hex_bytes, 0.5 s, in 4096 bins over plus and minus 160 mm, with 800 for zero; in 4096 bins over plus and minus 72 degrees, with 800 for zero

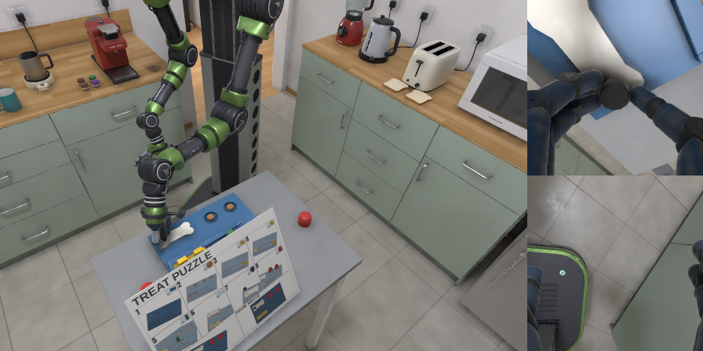R -466 1105 1117, -33 92 -20, -93 -29 21, 126, tips 0 -75 146, 12 74 147, -12 74 147. L -282 908 616, 0 100 1, -4 1 -100, 23, tips 0 21 145, 12 -19 147, -12 -19 146. Base. Camera 1826, 3 71 70, 100 -4 0

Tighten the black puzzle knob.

80080080080080080000080080080080080080080080080080D7FB8007F67FC1B6C7E8008008008007F17FF8007EF800800800800
